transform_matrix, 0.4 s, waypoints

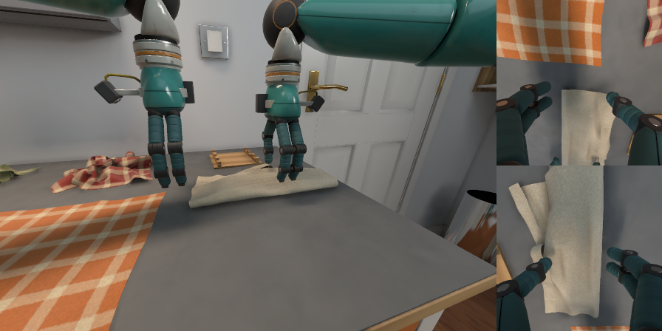R 509 -148 231, 1 0 -100, -100 -5 -1, 75, tips 0 -47 145, 12 45 146, -12 46 147. L 496 43 247, 1 0 -100, 100 6 1, 75, tips 0 47 146, 12 -46 146, -12 -46 147. Base. Head -12 20. Camera 190 -19 352, 92 -20 -34, -21 -98 0
right matrix: 0.049 -0.999 0.006 0.509 -0.999 -0.049 0.000 -0.148 0.000 -0.006 -1.000 0.231; gripper: 0.075; thumb: 0.000 -0.047 0.145; index: 0.012 0.045 0.146; middle: -0.012 0.046 0.147
left matrix: -0.056 0.998 0.009 0.496 0.998 0.056 0.000 0.043 -0.001 0.009 -1.000 0.247; gripper: 0.075; thumb: 0.000 0.047 0.146; index: 0.012 -0.046 0.146; middle: -0.012 -0.046 0.147
base: 0.000 0.000 0.000
head: -0.211 0.351

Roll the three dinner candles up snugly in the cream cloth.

right matrix: 0.050 -0.999 0.005 0.506 -0.999 -0.050 0.001 -0.243 -0.001 -0.006 -1.000 0.231; gripper: 0.076; index: 0.012 0.046 0.146
left matrix: -0.056 0.998 0.010 0.499 0.998 0.056 -0.002 -0.003 -0.002 0.010 -1.000 0.230
head: -0.209 0.351
